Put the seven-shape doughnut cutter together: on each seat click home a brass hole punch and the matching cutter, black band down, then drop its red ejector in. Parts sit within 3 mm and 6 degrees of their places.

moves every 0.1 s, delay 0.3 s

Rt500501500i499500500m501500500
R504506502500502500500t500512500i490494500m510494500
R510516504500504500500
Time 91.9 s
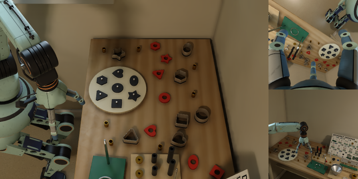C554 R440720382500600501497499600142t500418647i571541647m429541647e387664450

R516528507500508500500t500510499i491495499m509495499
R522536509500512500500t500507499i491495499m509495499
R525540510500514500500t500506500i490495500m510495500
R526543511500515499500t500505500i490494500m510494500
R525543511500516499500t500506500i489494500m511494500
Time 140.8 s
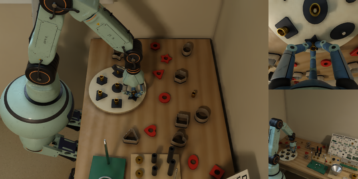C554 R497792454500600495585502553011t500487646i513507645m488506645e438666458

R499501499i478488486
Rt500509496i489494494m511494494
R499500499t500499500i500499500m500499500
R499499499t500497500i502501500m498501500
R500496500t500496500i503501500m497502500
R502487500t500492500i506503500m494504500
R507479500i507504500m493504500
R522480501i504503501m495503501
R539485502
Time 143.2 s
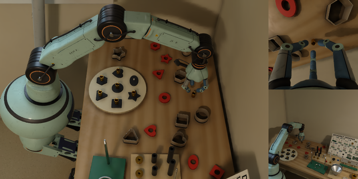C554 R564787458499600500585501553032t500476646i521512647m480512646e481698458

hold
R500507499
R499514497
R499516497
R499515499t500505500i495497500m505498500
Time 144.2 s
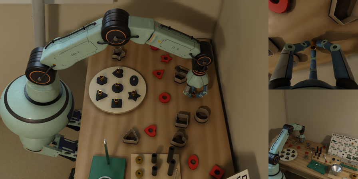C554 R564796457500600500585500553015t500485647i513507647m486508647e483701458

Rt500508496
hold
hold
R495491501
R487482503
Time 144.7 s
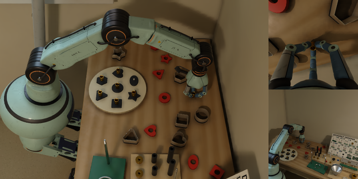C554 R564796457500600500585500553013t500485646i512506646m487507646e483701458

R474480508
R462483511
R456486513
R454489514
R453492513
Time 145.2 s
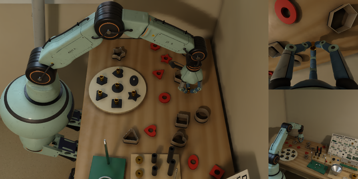C554 R553789460500600500585500553013t500485645i512506646m488507646e474689459

R453493513
R452494514
R452495514
R452497514500501501500
R453498513
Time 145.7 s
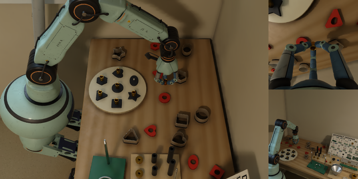C554 R527784467501600499585500553013t500485645i512506646m488507646e454673461

R457500512
R462503511
R472507508
R481509505
R491506503
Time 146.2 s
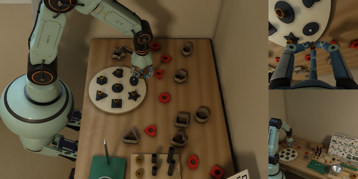C554 R502784474501600499585500552013t500485645i512506646m488507646e437665461

hold
hold
hold
R500501500t500512494i484492490m514490491
R500503499t500518490i477488484m521486485
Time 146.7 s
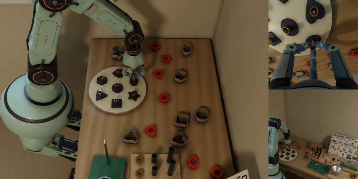C554 R497786475500600499585500553013t500485645i512506646m488507646e435665461

R501504499m522486485
R501505500t500518490
R500505500i478487485m522487485
R500504500
R500504500
R500505500
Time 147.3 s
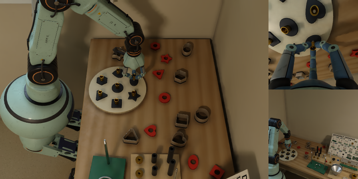C554 R498788475500600499585500552011t500486645i511506645m488506645e437665461

R500505500
R500505500
R500504500
R500504500
R500506500
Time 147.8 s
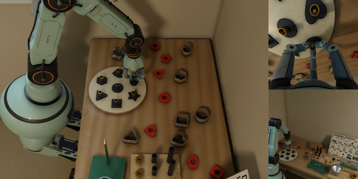C554 R498791475500600499585500552011t500486645i512506645m488506645e439666462

R500508500
R500509500
R500510500
R500500500
hold
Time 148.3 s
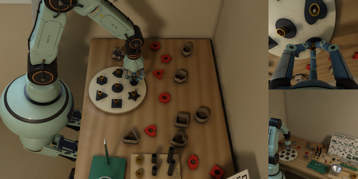C554 R498792475500600499585500552011t500486645i512506645m488506645e440666462

Ri477488484m522488485
hold
hold
hold
R500500500t500511495i485492492m514492492
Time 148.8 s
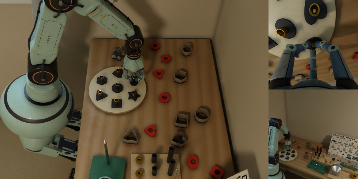C554 R498792475500600499585500552011t500485645i512506645m489506645e439666462

R500499500t500502499i497498499m503498499
R500498500t500498500i501501500m499501500
R500496500t500497500i503502500m497502500
R502487502t500494500i507504500m494503500
R507478505500499500500t500498500i503502500m498501500
R520480515500495500500t500490500i510506500m490506501
R532486524500490500500t500480500i517511500m482511501
R539492529500487500500t500482501m483510501
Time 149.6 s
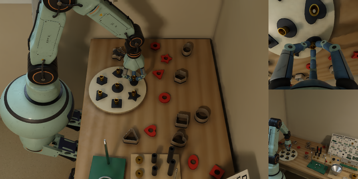C554 R498788476500600499585500553023t500480646i517509646m484509645e436665461

R541495531501486500500
R540498530501486500500i505503500
R540499530500485499500i502501500
R541500531500484499500t500499500
R541501531500484500500
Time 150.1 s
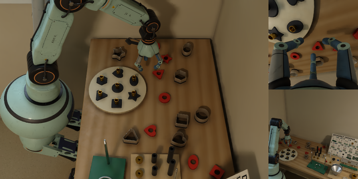C554 R517781490500600500572500569063t500460647i534520646m466519647e451672467

R541502531501484499500
R541502530501484499500
R540503530500485499500
R540505530500487499500
R538507528501489499500
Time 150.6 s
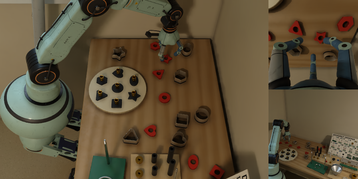C554 R540782507500600500547500588065t500459647i535520646m465520647e468686477

R533509525501491499500
R524510518
R515510512500499499500
R508506506
hold
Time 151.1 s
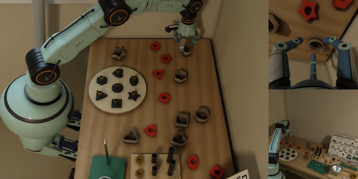C554 R559785522500600500527500596065t500459647i535520646m465520647e483708488

R500500499
hold
hold
R500502499
R499504498
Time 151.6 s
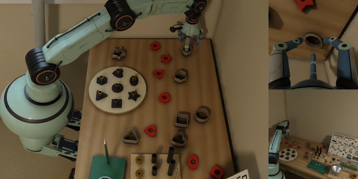C554 R562787524500600500527500596065t500459647i535520646m465520647e484711489

R498506497
R499508498
R500510499
R500511500t500506500i495497500m505497500
R499509500t500512500i490494500m510494500
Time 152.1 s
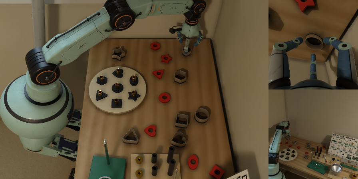C554 R562789523500600500527500596065t500459647i535520646m465520647e484711488

R500506500t500513500i490494500m510494500
R500503500t500503499i498498499m503498499
Rt500509496i489494495m511494495
Rt500517493i479488490m522488490
Rt500521492i474486488m526485487
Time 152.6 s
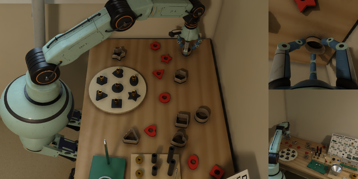C554 R562794523500600500527500596049t500468648i529517647m472516647e484711488

Rt500519492
Rm525486488
R500499500
R495491496m526486488
R489481491500499500500
R477478482500498500500
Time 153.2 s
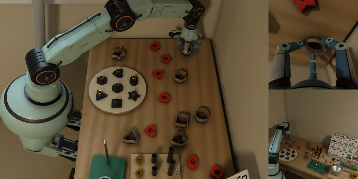C554 R562794523500600500527500596046t500470645i527515645m472515646e484711488

R467480475500496500500
R462482470500495500500
R461485469500495501500
R460488469500495501500
R460489469499495501500i475488488m526486487
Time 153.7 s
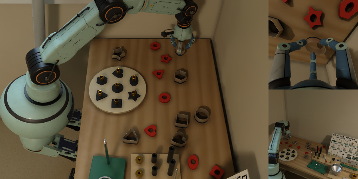C554 R548784512501600500522499598046t500471645i527515645m473516646e472691480

R459490468499494501500
R459491468499494501500
R459493468499494501500
R460495469500494501500
R460497468500495501500
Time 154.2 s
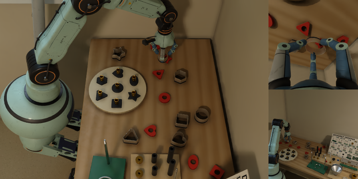C554 R526778495501600500512500599046t500471645i527515645m473516646e454673469

R460500469499496501500
R463507471499496501500t500517493i474489488
R469513475499497501500
R479516484
R489516492
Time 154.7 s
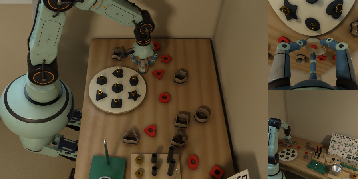C554 R504779478501600500502500600046t500471645i527516645m473516646e435664461

R496511496
Rm527487487
R500500500
hold
R500500500500499500500
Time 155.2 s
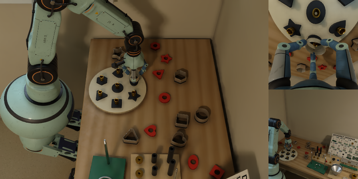C554 R498785473500600500501500600046t500471645i527516645m472515646e434664460

R500502500
R499504501500499500500m528488487
R499505501
R500505500
R500505500
R500505500
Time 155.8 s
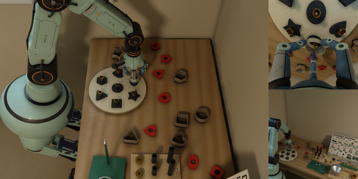C554 R497786473500600500500500600046t500471645i527516645m472516646e435664461

R500505500
R500505500
R500505500
R500505500
R500505500
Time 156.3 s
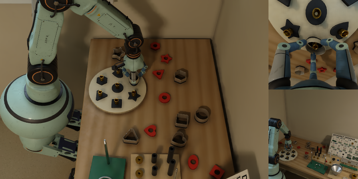C554 R497789473500600500500500600046t500471645i527516645m473516646e437665461

R500506500
R500507501
R500509501
R500511501t500517494i473490489m527488487
R500512501t500518493i476487489m524486488
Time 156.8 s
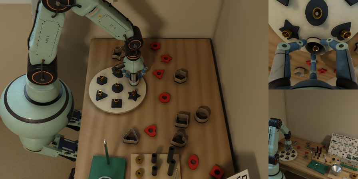C554 R497791473501600500500500600046t500471645i527516645m473516645e438666461

R501499501
R500498501
hold
hold
hold
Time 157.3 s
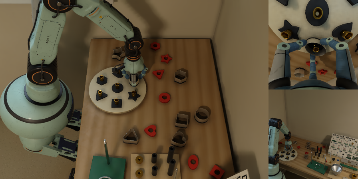C554 R498791473500600499500501600045t500471645i528513645m473514645e439666461

hold
R500499501t500513496i482492493m518491493
R500498501t500504499i495497499m505497499
R500497501t500499500i501501500m499501500
R500495501t500497500i503502500m498502500
R501486501t500497500m497502500
R506479501501499500500t500501500i499500500m500500499
R521480504500495500500t500495500i504503500m496503500
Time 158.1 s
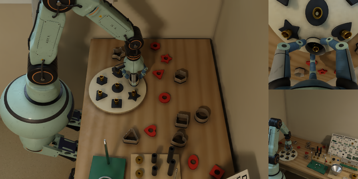C554 R497791473500600499500501600049t500468646i530514646m471514646e438665461

R537485506500491500500t500494501i504504501m495504501
R546491508500488500500t500493501i504504501
R548496508500485500500i502503501m497503501
R548499508500484500500
R548501508500485500500t500499500
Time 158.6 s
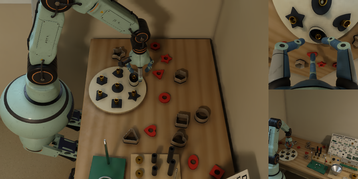C554 R509781475500600500490500600060t500462646i534518646m466518646e443667462

R548503508500485499500
R546505508500486499500
R543507508500488499500
R538510507500490499500
R527512505500494499500
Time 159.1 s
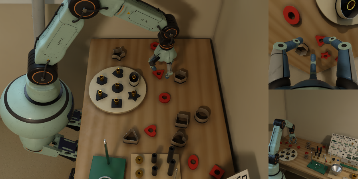C554 R536782480499600500462500592065t500459647i535520647m465520647e463679466

R516512502
R508507501
R502502500500500499500
hold
hold
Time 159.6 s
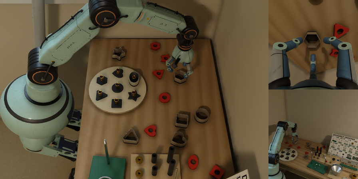C554 R551787483499600500450500587065t500459647i535520647m465520647e474689468

R499506499
R498512498
R498513498
R499512498t500506500i494497500m505497500
R499510499t500512500i489494500m511494500
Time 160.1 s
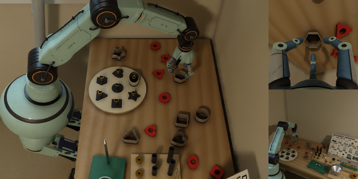C554 R551789482500600500450500587065t500459647i535520647m465520647e474689468

R500507500t500512500i489494500m511494500
Rt500501499i497499499m503499499
R500502500t500508497i488493495m511494496
Rt500516493i479488489m521488490
Rt500520492i475485487m525486487
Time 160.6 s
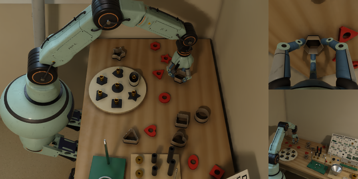C554 R551794482500600500450500587050t500467647i528516647m471517647e475691468

hold
Ri476486488m524486488
R500499501m524486489
R496491503
R489482506
R476479511
R466481516
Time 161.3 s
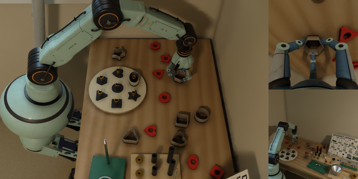C554 R550794482500600500450500587047t500468646i527515646m472516646e474690468

R460484520
R458487522
R457489522
R456490522
R456491522
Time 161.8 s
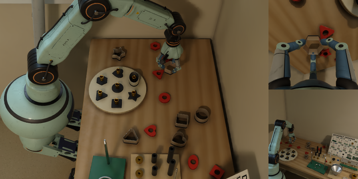C554 R534784490501600500450501587047t500468646i527515646m472516646e459677469

R457492522
R457494522
R457496521
R460498520501500501500
R465501518
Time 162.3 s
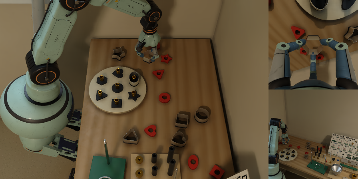C554 R510779502501600500450501587047t500468646i527515646m472516646e443668468

R473505514
R483508509
R492505504
hold
R500500500
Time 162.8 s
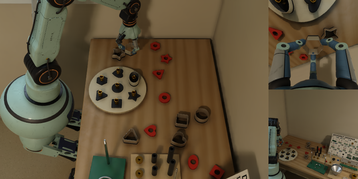C554 R491780511501600500450501587047t500468646i527515646m472516646e436665467

hold
hold
B500497500
B500492500
B501487500
B501482500
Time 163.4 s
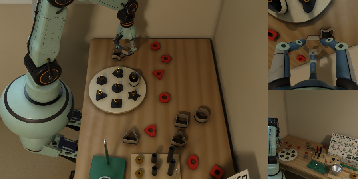C554 R490781512500600500450500587047t500468646i527515646m472516646e437665467

B501477500
B501473499
B501470499
B501468500
B501466500
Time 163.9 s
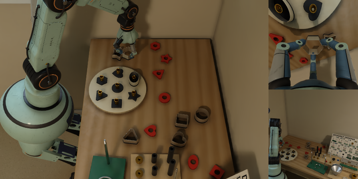C554 R490781502500600500450500587047t500468646i527515646m472516646e437665456

B502465500
B502464500
B501464500
B501466499
B501469499
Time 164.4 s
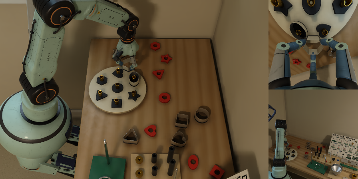C554 R491781483500600500451500587047t500468646i527515646m472516646e438665437

B501473500
B501476500
B501480500
B501485500
B501490500
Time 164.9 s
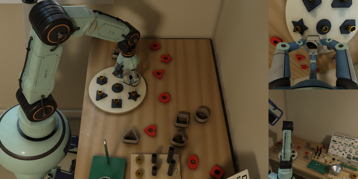C554 R492781466500600500451500587047t500468646i527515646m472516646e439665421

hold
hold
hold
hold
hold
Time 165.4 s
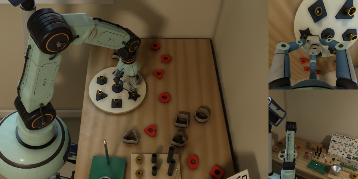C554 R492781460500600500451500587047t500468646i527515646m472516646e439665416

R493492503
R485486507m523485489
R473489513
R463496518
R458502520
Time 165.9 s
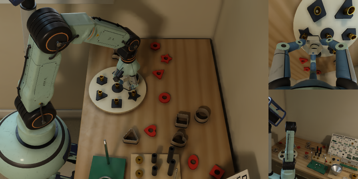C554 R490779461500600500451500587047t500468646i527515646m472516646e436664415

R457506521
R461511519
R467514516
R478515511
R487514506
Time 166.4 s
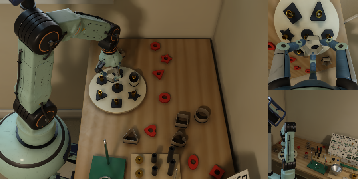C554 R470779471501600500451501587047t500468646i527516646m472515646e432663414

R494509503501499501500
R498503501
hold
hold
R500501500
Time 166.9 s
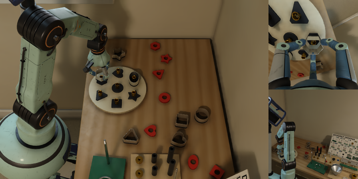C554 R461785475500600500450500587047t500468646i527516646m472515646e433664417

R500503499
R499505498
R499505499i477485489m524486489
R500505499500499500500
R500505499
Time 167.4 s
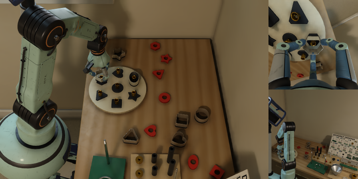C554 R460786475500600500450500587047t500468646i527516646m472515646e434664417

R500504500
R500504500
R500505500
R500505500
R500505500
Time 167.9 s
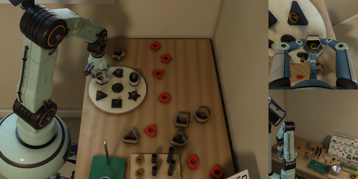C554 R460789474500600500449500586047t500468646i527515646m472515646e435664419

R500505500
R500506500
R500508500
R500510500
R500512500i476486488m524487489
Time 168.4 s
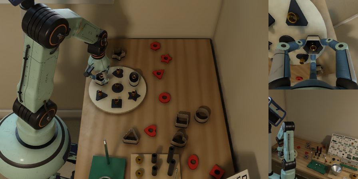C554 R460791474500600500449500586047t500468645i527515646m472516645e436665420

R500500500
hold
hold
hold
hold
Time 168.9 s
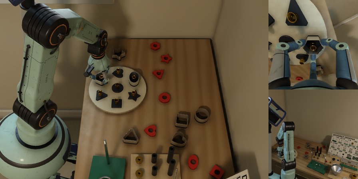C554 R460791475500600500449500586047t500468645i527515645m472516645e436665420

hold
R500500500t500513496i482490493m517490493
R500499500t500504499i495497499m505497499
R500498500t500499500i501501500m499501500
R500496500t500497500i503501500m498502500
R501486502i502501500m498501500
R503478506500501500500t500500499i500500499m500499500
R509479520500504500500t500498500i503502500m497501500
R515485535500507500500t500497501m497502501
